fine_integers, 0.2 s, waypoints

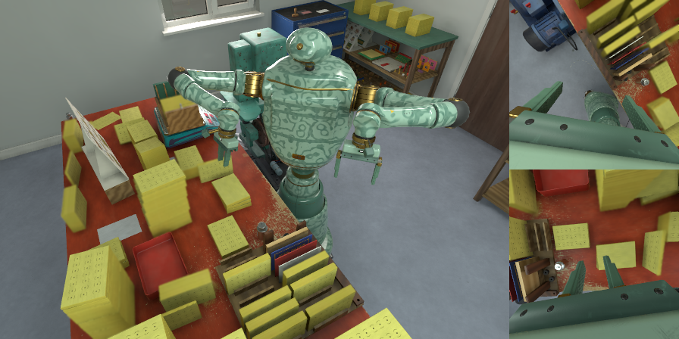R 377 -263 329, 19 -15 -97, -58 -81 1, 33. L 408 245 412, 24 0 -97, 1 -100 0, 110. Base. Camera 1217 209 1156, -68 -27 -68, -34 94 -4
37683,-26293,32883,28947,-9332,3517,3339,40830,24506,41225,31172,205,3852,11000,0,0,0

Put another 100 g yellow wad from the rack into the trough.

37617,-26171,32950,28966,-9277,3548,3339,40793,24585,41224,31167,207,3865,11000,1674,4745,1182
